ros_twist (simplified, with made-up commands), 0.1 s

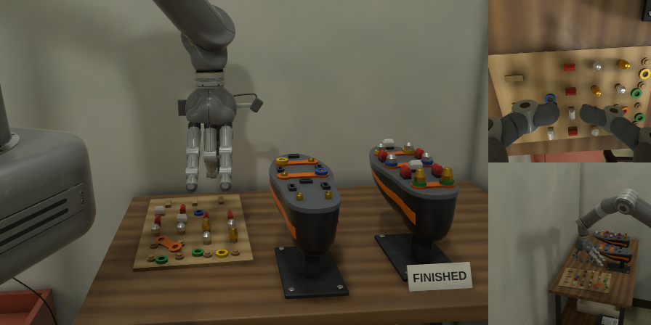R 668 76 111, -6 -2 -100, -91 -40 6, 22, tips 0 -24 158, 30 125 157, 0 22 161, -30 125 157. Base. Camera -159 -379 427, 86 40 -30, 41 -91 -3

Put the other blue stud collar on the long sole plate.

twist: {linear: {x: 0.030, y: 0.158, z: -0.142}, angular: {x: -0.11, y: 0.02, z: -0.47}}
gripper: {position: 0.022}
thumb: {thumb_x: 0.000, thumb_y: 0.000, thumb_z: 0.000}
index: {index_x: 0.000, index_y: 0.000, index_z: 0.000}
middle: {middle_x: 0.000, middle_y: 0.000, middle_z: 0.000}
ring: {ring_x: 0.000, ring_y: 0.000, ring_z: 0.000}
cmd_vel: {linear: {x: 0.000, y: 0.000}, angular: {z: 0.00}}
